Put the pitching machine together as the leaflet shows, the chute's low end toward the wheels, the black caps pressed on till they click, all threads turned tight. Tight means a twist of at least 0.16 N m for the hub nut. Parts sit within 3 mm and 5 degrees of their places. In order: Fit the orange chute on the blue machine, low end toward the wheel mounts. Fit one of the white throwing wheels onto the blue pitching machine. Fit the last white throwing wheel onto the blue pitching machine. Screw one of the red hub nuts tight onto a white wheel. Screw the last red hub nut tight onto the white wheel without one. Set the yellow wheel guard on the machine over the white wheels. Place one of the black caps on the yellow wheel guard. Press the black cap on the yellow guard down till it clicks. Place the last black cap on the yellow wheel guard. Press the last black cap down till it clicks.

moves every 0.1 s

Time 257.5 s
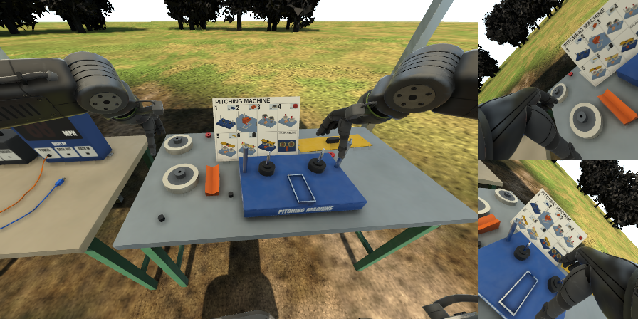C542 R558561336500600500488500599080t513490603i518589604m503590605r489590602l476588586e613516257 L441564344500600500513500401081t513510603i518411604m503410605r489410602l476412586e389519267

R500499499 L500499499
hold
Li501500500r500509501l500502501
Lm501500500r500536496l502520506
Li502500500m502500500r502553473l505545497
Lr502543457l506551473
Lr502519463l503531461
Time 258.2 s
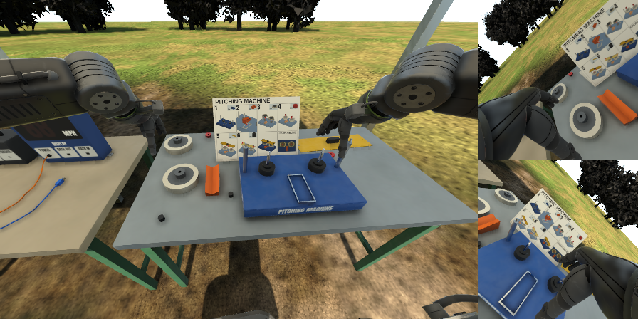C542 R558561336500600500488500599080t513490603i518589604m503590605r489590602l476588586e613516257 L442564344500600500513500401081t513510603i520411604m505410605r491464577l481458582e389519268

Ll502510471
Ll500500487
Lr500500495l501500495
Lr500499497
Ri501500500r500491501l500498501 Lr500500498
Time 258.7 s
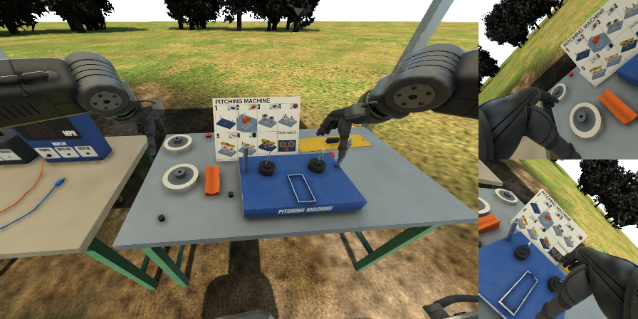C542 R558561336500600500488500599080t513490603i518589604m503590605r489590602l476588586e613516257 L442564344500600500513500401081t513511603i520411604m505410605r491466556l482467551e389519268

Rm501500500r500464495l502480506 Lr500500499
Ri502500500m502500500r502447473l505455497
Rr502458456l506449473
Rr502481463l503469461
Rl502490469
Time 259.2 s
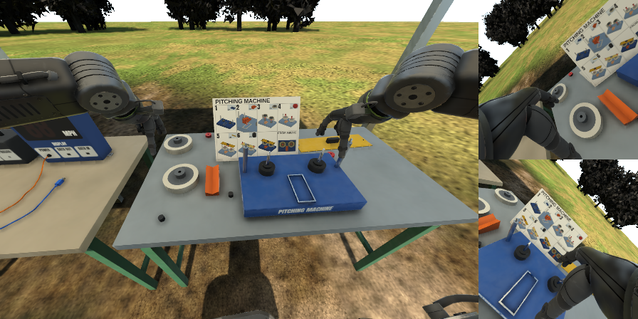C542 R558561336500600500488500599080t513490603i520589604m505590605r491534563l482532564e613516257 L442564344500600500513500401081t513511603i520411604m505410605r492466556l482467550e389519268

Rr500500496l500500489
Rr500500496l501500496
Rr500501497
R502499498500501501500r500500498
R507499498500501503500r500500499l500500499
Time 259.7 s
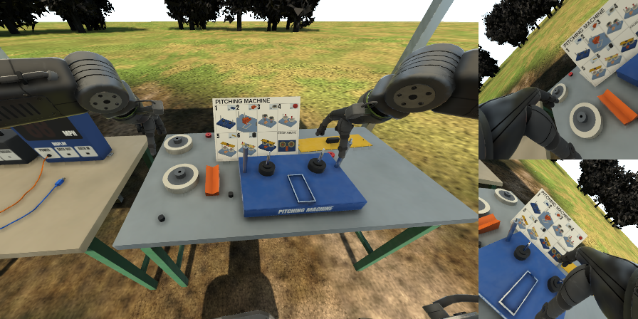C542 R558561336500600500488500599080t513489603i520589604m505590605r491534556l482533551e613516257 L442564344500600500513500401081t513511603i520411604m505410605r492466556l482467550e389519268

R512499498501502505500e508510492
R516499499501503507500e511514488
R519499498501503509500e512518486
R519501498501503512500e514526487
R518504499501502514500e516532487
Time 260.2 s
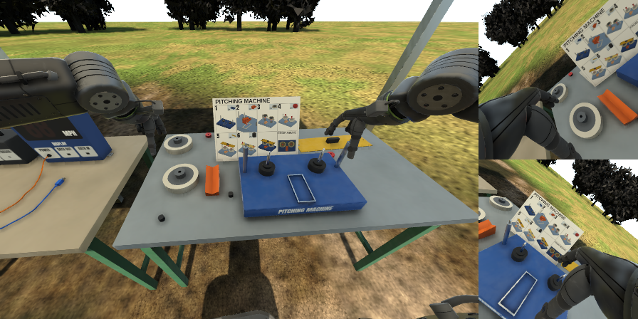C542 R565561336488599501492498600080t513489603i520589604m505590605r492534556l482533550e618524252 L442564344500600500513500401081t513511603i520411604m505410605r492466556l482467550e389519268

R514507500501500516500e516538490
R507509501500498517500e514543497
R497510502500494518500e512548504
R485511505501491519500e509550511 L499500499
R472510507502487519500e504549522
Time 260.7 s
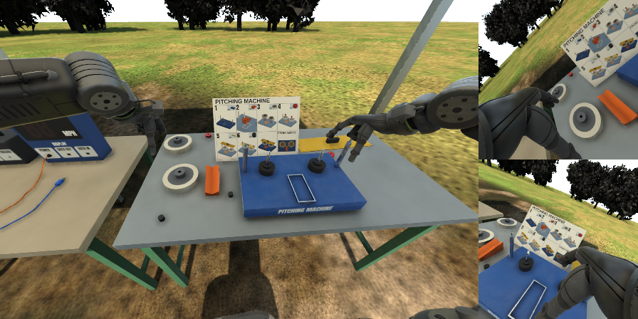C542 R566565337462592501488494599080t513489603i520589604m505590605r492534556l482533550e624543251 L441564344500600500513500401081t513511603i520411604m505410605r492466556l482467550e389520268

R459508508502483518500e498548532
R446503508503480515500e491541542 Le501499501
R435499506504477512500e486531550
R426493503506474509500e479518556
R420488499507472505500e474505559
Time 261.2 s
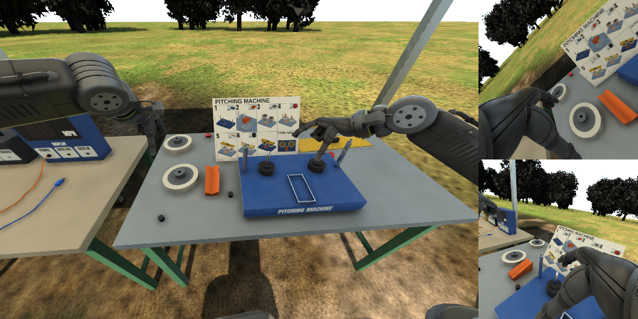C542 R542566340444582490461484591080t513489603i520589604m505590605r492534556l482533550e620559268 L441564344500600500513500401081t513511603i520411604m505410605r492466556l482467550e389519267

R419486493508472500500e469492559
R422486488509473496500e466478555 Le501499501
R428488484510474492500e464468548
R436490482511476489500e464458540
R446492483512479486500e463452532
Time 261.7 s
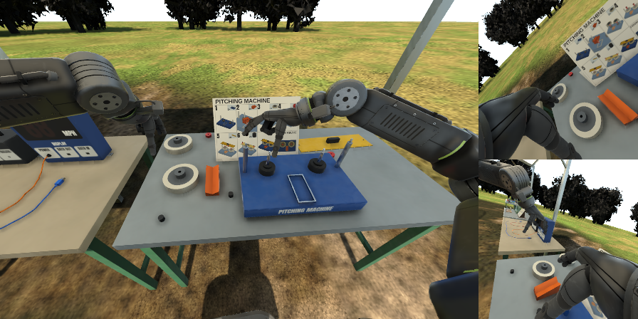C542 R509561336456588479427479564080t513489603i520589604m505590605r492534556l482533550e606550291 L441564344500600500513500401081t513511603i520411604m505410605r492466556l482467550e389519267

R456495484513482484500e464448523
R466498487512486483500e466448515
R475499491512489483500e469449507
R483499495511492484500e472453501
R490499498511494485500e475459497
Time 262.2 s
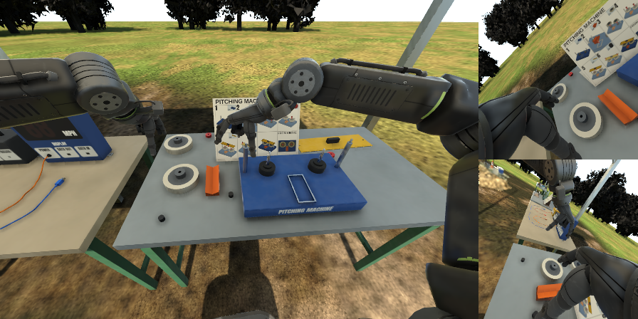C542 R495561332484598489410490543080t513489603i520589604m505590605r492534556l482533550e592527298 L442564344500600500513500401081t513511603i520411604m505410605r492466556l482467550e389519267

R495499500509496487500e480465495
R499499500508497490500e484472494
R500499501506499493500
R501499500504499495500
hold
